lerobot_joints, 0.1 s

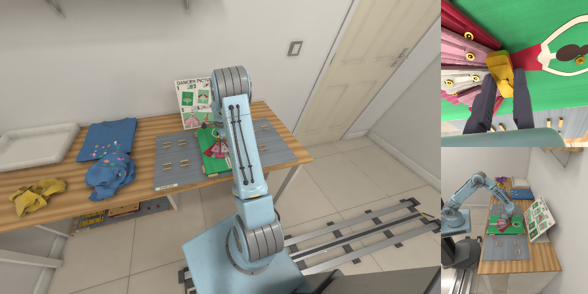R joints 13 41 -7 98 -6 48 68, 567 -171 60, -1 -1 -100, 97 -26 -1, 21. Torso joints 458. Base. Camera 8 146 665, 59 -33 -73, -49 -87 0
{"j1.pos": 13.4, "j2.pos": 41.2, "j3.pos": -7.4, "j4.pos": 97.9, "j5.pos": -6.3, "j6.pos": 48.5, "j7.pos": 68.5, "grip.pos": 29, "t1.pos": 458.1, "forward.pos": 0.0, "left.pos": 0.0, "turn_left.pos": 0.0}

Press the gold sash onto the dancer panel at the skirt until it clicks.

{"j1.pos": 13.5, "j2.pos": 42.6, "j3.pos": -7.3, "j4.pos": 98.1, "j5.pos": -5.6, "j6.pos": 46.6, "j7.pos": 68.8, "grip.pos": 16, "t1.pos": 457.4, "forward.pos": 0.0, "left.pos": 0.0, "turn_left.pos": 0.0}
